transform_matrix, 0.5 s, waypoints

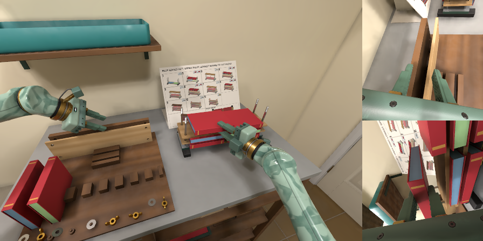R 626 22 143, 61 79 -6, -7 -3 -100, 22. L 509 455 148, 59 -37 -72, -77 -53 -35, 38. Base. Head 18 37. Camera 160 27 511, 76 24 -60, 31 -95 0
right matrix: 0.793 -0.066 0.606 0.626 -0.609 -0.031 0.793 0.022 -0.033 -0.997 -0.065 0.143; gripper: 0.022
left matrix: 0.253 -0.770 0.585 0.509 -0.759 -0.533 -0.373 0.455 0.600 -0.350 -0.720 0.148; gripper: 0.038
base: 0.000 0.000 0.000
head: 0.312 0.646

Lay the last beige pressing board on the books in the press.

right matrix: 0.793 -0.067 0.606 0.624 -0.608 -0.024 0.794 0.024 -0.039 -0.997 -0.060 0.137; gripper: 0.001
left matrix: 0.298 -0.794 0.531 0.509 -0.728 -0.548 -0.412 0.456 0.618 -0.264 -0.741 0.142; gripper: 0.025
head: 0.314 0.646
